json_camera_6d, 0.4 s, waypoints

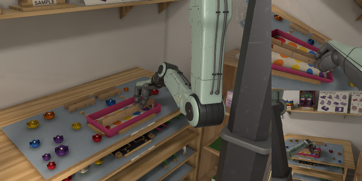R 25 69 1261, -14 88 46, -52 -46 72, 0, tips 20 49 148, 31 64 150, 8 69 148, -14 52 67. Base. Camera 1506, 0 -91 -41
{"arm": {"position": [0.025, 0.069, 1.261], "rotation": [-0.844, 0.143, -0.517, -0.520, -0.461, 0.720], "gripper": 0.000, "thumb": [0.020, 0.049, 0.148], "index": [0.031, 0.064, 0.150], "middle": [0.008, 0.069, 0.148], "ring": [-0.014, 0.052, 0.067]}, "base": [0.000, 0.000, 0.000]}

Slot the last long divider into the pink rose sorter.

{"arm": {"position": [0.025, 0.077, 1.264], "rotation": [-0.841, 0.146, -0.522, -0.525, -0.458, 0.717], "gripper": 0.000, "thumb": [0.023, 0.064, 0.142], "index": [0.028, 0.055, 0.146], "middle": [0.008, 0.064, 0.146], "ring": [-0.013, 0.052, 0.067]}, "base": [0.001, 0.000, 0.000]}
